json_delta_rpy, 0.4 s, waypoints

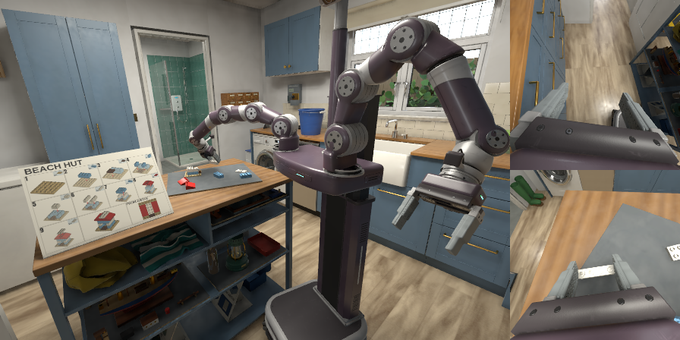R 283 -701 69, -53 -37 -76, -57 82 0, 62. L 156 514 183, 67 3 -74, 1 -100 -3, 94. Base. Camera 623 759 464, -37 -88 -31, -91 40 -4

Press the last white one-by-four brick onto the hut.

{"right": {"position": {"x": 48.4, "y": 7.1, "z": 28.0}, "rotation": {"roll": 0.0, "pitch": 0.1, "yaw": 15.7}, "grip": 0.55}, "left": {"position": {"x": -0.3, "y": 0.6, "z": -0.3}, "rotation": {"roll": -0.1, "pitch": 0.0, "yaw": 0.0}}}
